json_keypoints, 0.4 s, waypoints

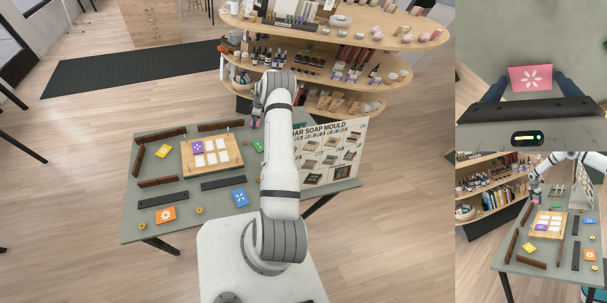R 725 -170 837, 0 0 -100, -88 47 0, 96. Base. Camera -4 137 1563, 59 -11 -80, -18 -98 0
{"arm": {"points": [724.5, -170.0, 956.7, 775.7, -197.5, 836.8, 673.7, -142.4, 836.6]}, "base": [0.0, 0.0, 0.000]}

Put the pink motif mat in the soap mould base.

{"arm": {"points": [724.4, -169.5, 956.9, 758.9, -188.5, 837.1, 690.9, -151.1, 836.7]}}
